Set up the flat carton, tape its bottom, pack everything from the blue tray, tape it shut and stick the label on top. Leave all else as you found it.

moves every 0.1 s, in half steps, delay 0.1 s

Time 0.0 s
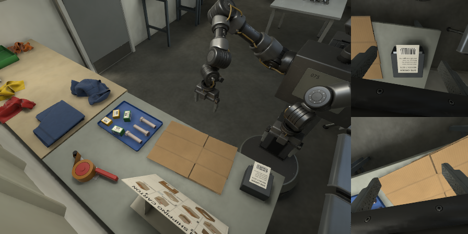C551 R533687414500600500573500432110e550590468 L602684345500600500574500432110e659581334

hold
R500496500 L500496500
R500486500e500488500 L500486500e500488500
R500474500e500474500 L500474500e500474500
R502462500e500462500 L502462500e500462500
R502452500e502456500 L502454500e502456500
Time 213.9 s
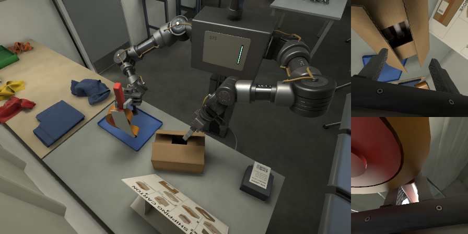C551 R439632368493453412599509487022e418656485 L507679363447584493453464420082e593599341

R500534500 L497514506550462525513
R502532500 L495514506552464522500
R504538500 L497520506550470519500
R512554499 L498548504533482512500e534574498
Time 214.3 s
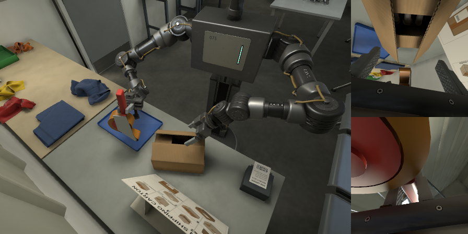C551 R439640368493453412599509487022e420659485 L505682364433574506482491402100e606615336

R523574496 L500576504513492505483e512566503
R531582495 L500584502e501562506
R531576495 L500572502500500500470
R531560495 L502558500
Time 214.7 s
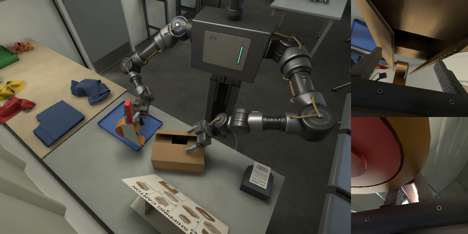C551 R444655368493453412599509487022e425667483 L505696364430571509488500401088e611629337

R531550495 L504556502498502500490
R531546495 L504552500498502500496
R529544495 L502548500
R519528496 L502534500500500498500
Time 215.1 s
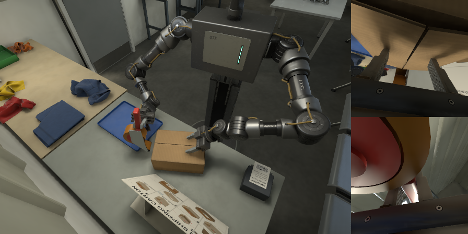C551 R450666367493453412599509487022e431676480 L505706365429570509487500401066e611638338

R506508497e503500494 L504522500
R498500498502500500500
hold
hold
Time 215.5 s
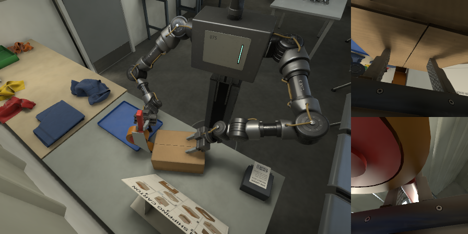C551 R452669367493453412599509487022e433677479 L505707365428569509488500401066e612640339

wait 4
R496500498
R494500499
hold
hold
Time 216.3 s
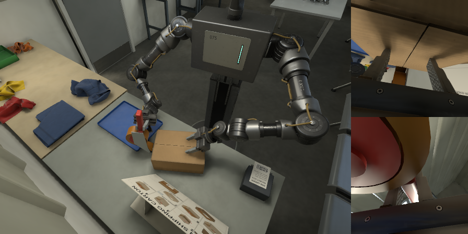C551 R451669367493453412599509487022e433677480 L505707365428569509488500401066e612640339

hold
R509500495498500498500
R517500494498500496500
R515500496499500494500
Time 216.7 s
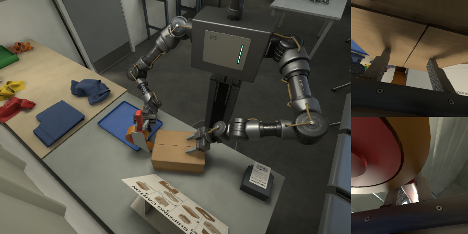C551 R452669367493453412599508487022e433678480 L505707365428569509488500401066e612640339

R506498497499500494500
R502488496
R502476496499498494500
R502470496
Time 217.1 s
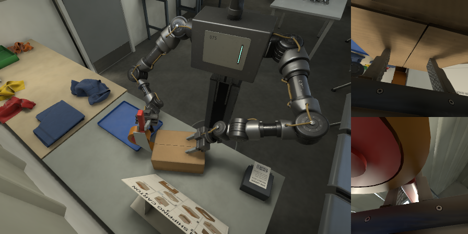C551 R453668367492453412599506487022e434679479 L505707365428569509488500401066e612640339

R502470496499500492500
R502470496
R504468496
R511466495500498496500
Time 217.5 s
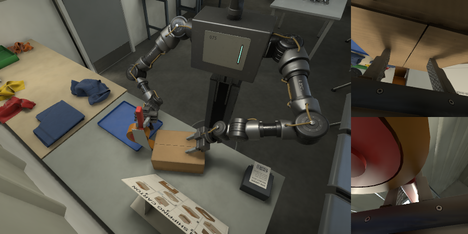C551 R453662367491453412599506487022e432677479 L505707365428569509488500401066e612640339

R519466494500498502500e491486491
R533470491501498506500e494490485
R547478489503500512500e500498482
R560488488504500521500e504502480
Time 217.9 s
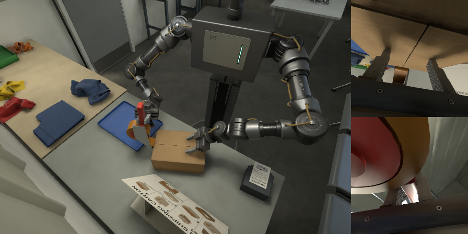C551 R457656367493453412599508488022e430674478 L505707365428569509488500401066e612640339

R568496487503500525500e511506477
R580504484503500526500e517514472
R586508483503500526500e524518466
R592512482505498525500e526522465
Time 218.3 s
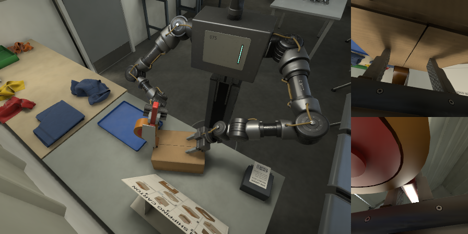C551 R470655365500454411596525487022e432675473 L505707365428569509488500401066e612640339

R590514484505498525500e528522465
R580516484504500523500e530522467
R566516487502500516500e529518473
R533512491
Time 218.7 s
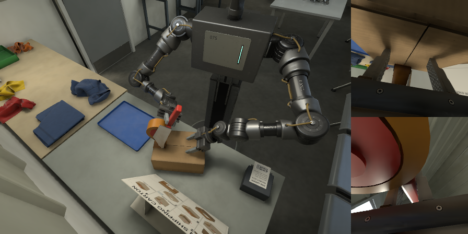C551 R489656363509457410589543488022e438680466 L505707365428569509488500401066e612640339

R506510497 L504520498499504494493
R492508499 L505498492498516496500
L506478483500532498487
R494508497502500498500 L503470468500548502500e499452490
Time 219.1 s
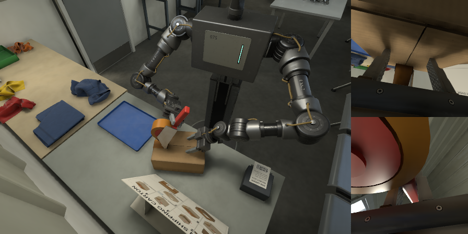C551 R494657362511458410588547488022e440681464 L506706365429570512483500401064e612639338

L509474457502558504491e487454493
L513488453504566504500e462460496
L513496455504570504493
L510500459504566504500
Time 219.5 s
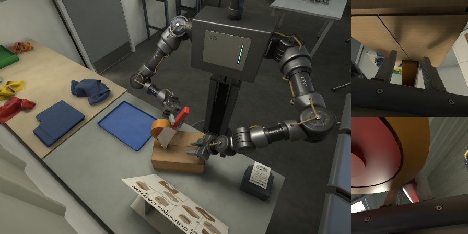C551 R494657362511458410587547489022e440681464 L508702356440567543441500419038e606628337

L508500465506556503500
L507514475504538502500
L503526486502522502500
L502534496500510500500
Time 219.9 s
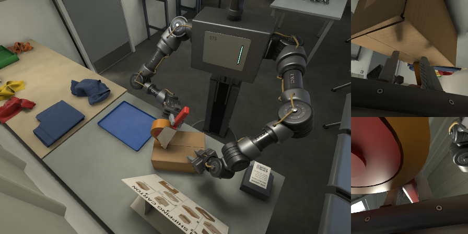C551 R493657362511458410588547489022e440681464 L510702349456564562418500442037e593626340

L500528498
L500522500
L502522502
L502524502
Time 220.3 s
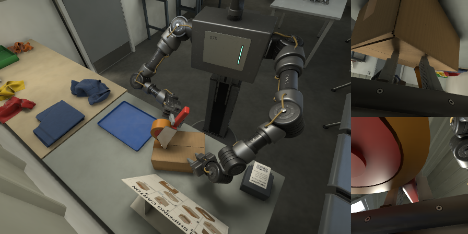C551 R494657362511458410587547489022e440681464 L510706348458564565416499446037e588629341

hold
hold
R515510494502500502500 L500522500
R535512490501500506500
